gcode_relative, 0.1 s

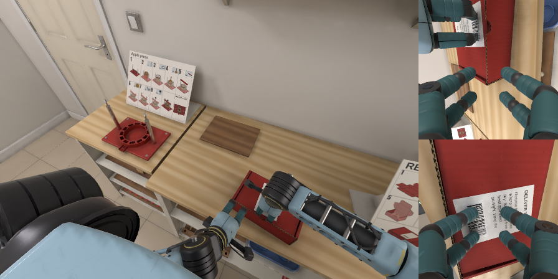R 434 23 94, 30 0 -95, 95 0 30, 27, tips 18 -20 130, 19 23 131, -19 23 131, -19 -20 130. L 328 98 121, 77 -2 -64, -64 1 -77, 30, tips 19 23 131, 19 -23 131, -19 -23 131, -19 23 131. Base. Head 35 48. Camera 114 45 695, 55 38 -74, 57 -82 0

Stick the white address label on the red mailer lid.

T1 G91 G1 X0.1 Y0.3 Z1.1 A0.0 B0.0 C0.0 S42.0
T1 M100 (thumb) 0.1 -6.3 0.2
T1 M100 (index) 0.0 4.7 -0.1
T1 M100 (middle) 0.0 5.7 -0.1
T1 M100 (ring) 0.0 -6.2 0.2
T2 G91 G1 X0.0 Y0.0 Z0.0 A0.0 B0.0 C0.0 S38.6
T2 M100 (thumb) 0.0 6.0 0.0
T2 M100 (index) 0.0 -6.2 0.0
T2 M100 (middle) 0.0 -6.3 0.1
T2 M100 (ring) 0.0 6.4 0.1
